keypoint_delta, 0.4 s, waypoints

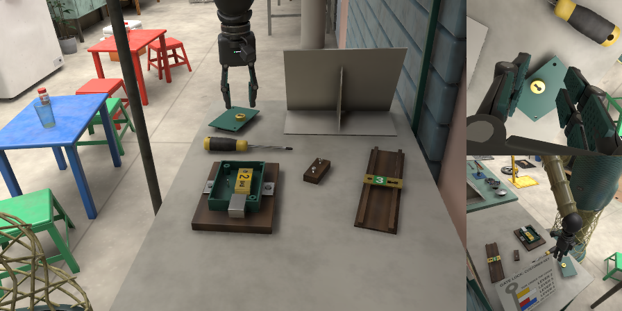R -14 382 893, -1 100 -1, -100 -1 -4, 44. Camera 1276, -4 52 85, 100 8 0

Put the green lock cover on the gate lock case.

R501520536491501531507501474
